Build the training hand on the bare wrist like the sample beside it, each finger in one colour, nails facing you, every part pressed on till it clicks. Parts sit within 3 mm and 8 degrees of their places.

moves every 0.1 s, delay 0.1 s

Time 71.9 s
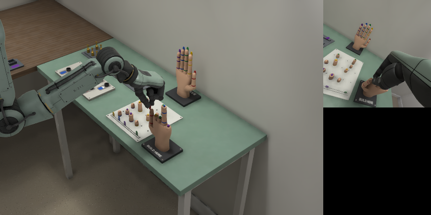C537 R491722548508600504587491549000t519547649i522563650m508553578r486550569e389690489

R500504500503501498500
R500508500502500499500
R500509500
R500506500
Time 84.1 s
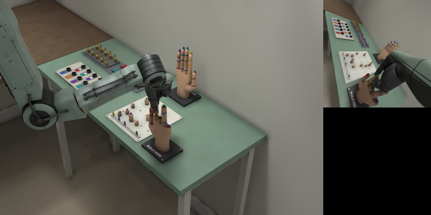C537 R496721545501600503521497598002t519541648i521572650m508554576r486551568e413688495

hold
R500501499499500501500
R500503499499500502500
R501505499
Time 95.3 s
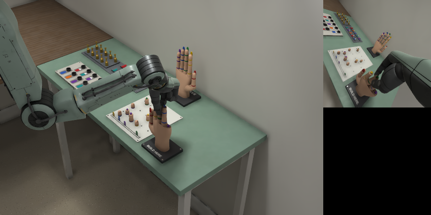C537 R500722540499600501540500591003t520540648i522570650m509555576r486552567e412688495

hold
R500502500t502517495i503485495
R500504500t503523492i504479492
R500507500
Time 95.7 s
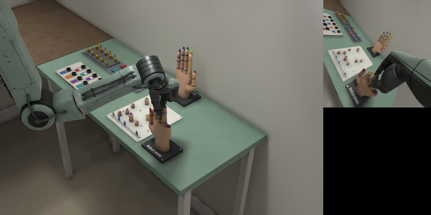C537 R500722540499600501540500591003t520540648i522570650m509555576r486552567e412688495

R500511500t503524491i503478491
R500514500t503523492
R500517500i503477490
R500517500
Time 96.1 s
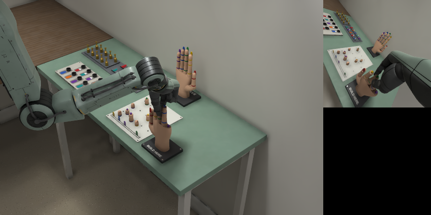C537 R500723540500600501541499591002t520540648i523569649m509555576r486552567e412688495

hold
hold
hold
R499509500
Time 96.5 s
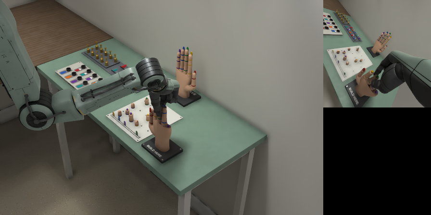C537 R501723540500600501541499591003t520540648i524569649m508555576r486552567e412688495

R499502500
R500499500
R499498500
R499497500
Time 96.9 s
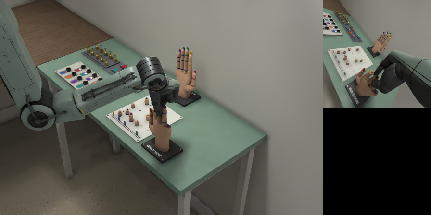C537 R501723540499600501541500591003t520539648i524569649m508555576r486552567e412689495

hold
hold
R500499500t501512496i500489496
Rt500501500i500500501
Rt500499500i500501500
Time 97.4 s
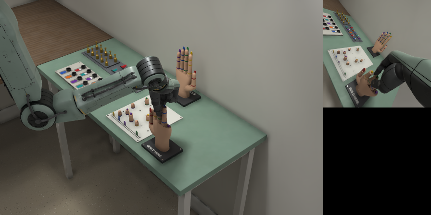C537 R501722540499600501541500591004t520539648i524570650m508555576r486552567e412689495

R500497500
R499489501t500500499i500500499
R497480504500499500500t500499500i500501500
R490478513500498500500t500496500i500504500
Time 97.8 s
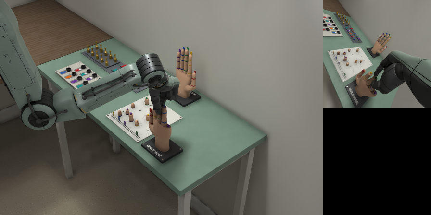C537 R500718541499600501540500592006t520537648i524571649m509555576r486552567e413688495

R483484522500498500500i499505500m500499503r500499502
R480500525500498500500i498505500m500498508r500498506
R480515525500498500500i497504500m500498509r500499506
R481523524500498500500i498503501m499499508r500499507
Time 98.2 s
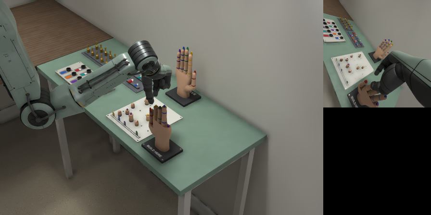C537 R493716550500600500538500593012t519533648i523577649m509553581r487550571e411689496

R483526522m499500506r500499506
R484528520501499500500m500500503r500498505
R484528520501498500500i499500500m500500502
R484528521
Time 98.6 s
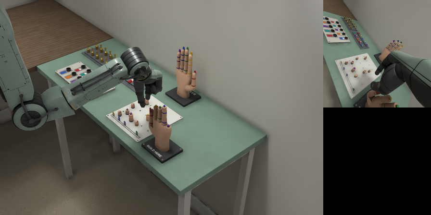C537 R485729561499600500535500594013t519533648i521579650m508552588r487548579e403690496

R484528521500498500500r500500501
R483528520
R484527520501499499500
R484527521501498499500m500501501
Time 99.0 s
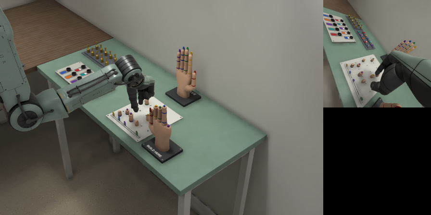C537 R478741570500600500533500594013t519533648i520579650m508552589r487548580e399690495

R484527520
R486523517
R490517513501499500500
R495509507
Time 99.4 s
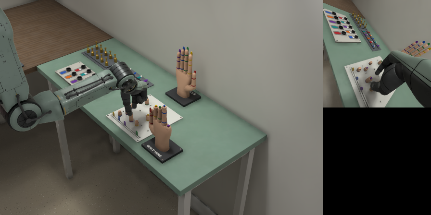C537 R472750577500600500531500595013t519533648i520579650m508553590r487548580e399690495

R498503502
hold
hold
hold
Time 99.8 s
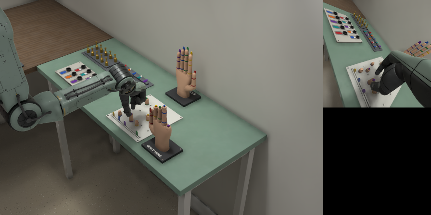C537 R471752578500600501531500595013t519533648i520579650m508553590r487548580e398690495

R500506499
R500512499
R500515499
R500513499
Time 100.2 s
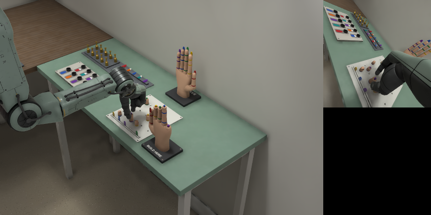C537 R471756578500600500531500595013t519533648i520579650m508553590r487548580e399690495

R500508499
hold
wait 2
Rt500502500i500496500
Rt500504500i501494500
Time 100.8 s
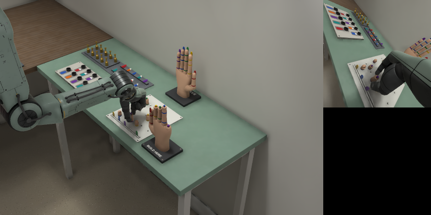C537 R471758577500600501531499595013t519533648i520579650m508553590r487548580e399690495

Ri501494500
Rt500503500i501494500
Rt500503500i501495500
Rt500503500i501494500
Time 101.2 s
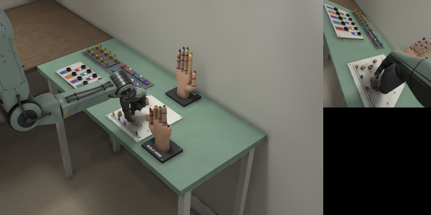C537 R471758577500600501531499595006t520537648i521573650m508553590r487548580e399690495

Ri500496499
Rt501508498i501491497m500500497r500500497
Rt501514496i502487495m500499496r500500496
Rt501515495i502487495
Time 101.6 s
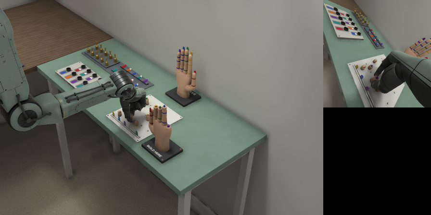C537 R471758577500600501531499595004t520538649i522570650m508553588r487548578e399690495

R500498500t501516495i502485495m500500496r500500496
R500494500m500500496
R500486499500501500500t502515496m500500496r500500497
R501475497500504500500m500500496r500501497
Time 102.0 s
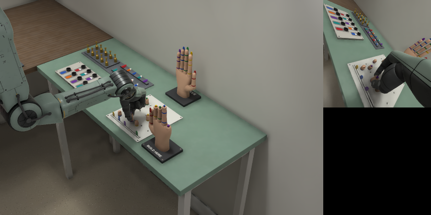C537 R471756577500600501531499595003t519539648i521570650m508552583r487548574e398690495

R504466490500506500500
R508460479500508500500m500500496r500501497
R512461469500509500500
R516467460500509500500m500501497r500501497
